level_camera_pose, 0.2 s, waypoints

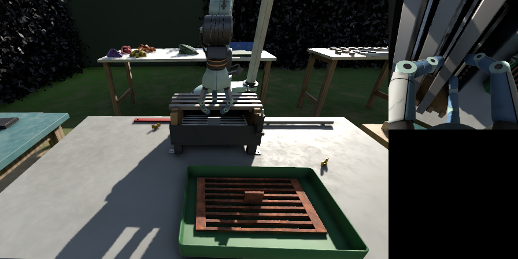R 67 286 644, 2 99 17, -4 17 -98, 40, tips 0 -25 146, 25 15 147, -25 15 147. Base. Camera 451, -1 50 87, 100 2 0
R517571411502599517496517402040t500500500i500500500m500500500 B500500500

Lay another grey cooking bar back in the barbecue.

R517571411502599517496517402041t500495502i499499500m501498500
